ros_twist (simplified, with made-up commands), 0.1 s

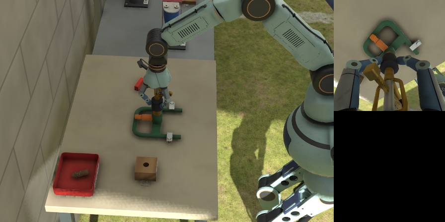R 540 57 962, 0 1 -100, -94 -35 0, 36, tips 0 -26 145, 22 13 144, -23 13 145. Base. Camera 310 1494 2265, 10 -73 -68, -99 -15 1

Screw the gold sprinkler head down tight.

twist: {linear: {x: -0.001, y: -0.001, z: 0.004}, angular: {x: 0.00, y: 0.00, z: 0.00}}
gripper: {position: 0.040}
thumb: {thumb_x: 0.000, thumb_y: -0.025, thumb_z: 0.001}
index: {index_x: 0.014, index_y: 0.020, index_z: 0.001}
middle: {middle_x: -0.014, middle_y: 0.012, middle_z: 0.002}
cmd_vel: {linear: {x: 0.000, y: 0.000}, angular: {z: 0.00}}
